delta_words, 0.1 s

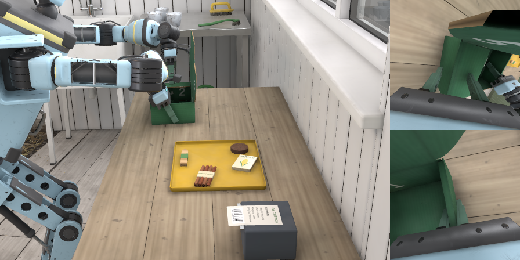R -92 648 1615, 43 90 3, 6 0 -100, 9. L -109 589 1846, 4 87 -49, 6 -50 -87, 58. Base. Camera 669, -1 40 92, 100 3 0

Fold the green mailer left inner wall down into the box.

R right 1 down 18 tipright 1 close 2 L right 3 down 3 near 9 tipaway 7 ccw 1 tipright 3 close 3
